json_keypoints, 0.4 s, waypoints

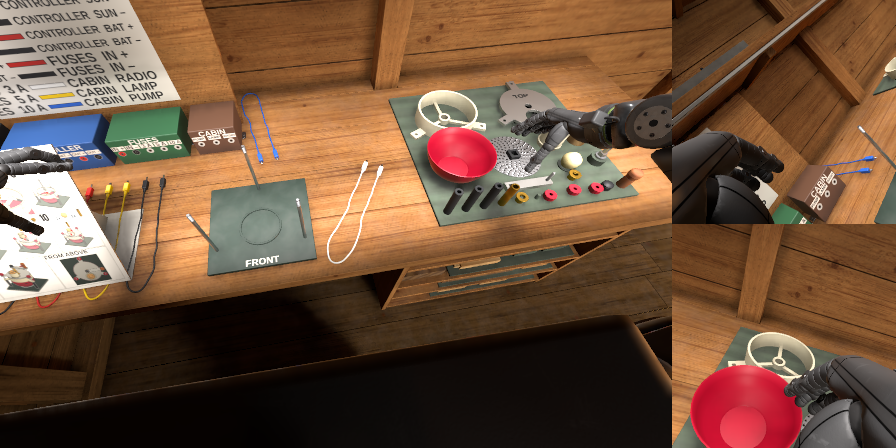R 471 -432 1027, 10 38 -92, 98 -22 1, 81, tips 13 -10 103, 18 89 104, 3 90 105, -11 90 102, -24 88 86. L 418 360 1101, 37 -21 -91, -79 45 -42, 81, tips 13 10 103, 18 -89 104, 3 -90 105, -11 -90 102, -24 -88 86. Base. Camera 118 -10 1444, 49 -7 -87, -15 -99 0
{"right": {"points": [459.8, -477.6, 1137.2, 422.3, -420.6, 1026.5, 520.4, -442.6, 1027.6], "thumb": [12.6, -10.4, 103.3], "index": [17.7, 89.0, 104.3], "middle": [3.3, 89.6, 105.3], "ring": [-10.5, 89.9, 102.2], "little": [-23.7, 87.9, 85.8]}, "left": {"points": [374.6, 385.9, 1210.0, 378.9, 383.1, 1079.9, 458.0, 337.8, 1122.4], "thumb": [12.6, 10.3, 103.3], "index": [17.7, -89.0, 104.3], "middle": [3.4, -89.5, 105.2], "ring": [-10.5, -90.1, 102.1], "little": [-23.7, -87.9, 85.7]}, "base": [0.0, 0.0, 0.000]}

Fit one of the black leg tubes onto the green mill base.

{"right": {"points": [454.2, -483.6, 1119.8, 416.9, -423.9, 1010.4, 514.6, -447.6, 1010.3], "thumb": [12.5, -10.3, 103.3]}, "left": {"points": [374.6, 385.9, 1210.0, 379.0, 383.2, 1079.9, 458.1, 337.8, 1122.4]}}
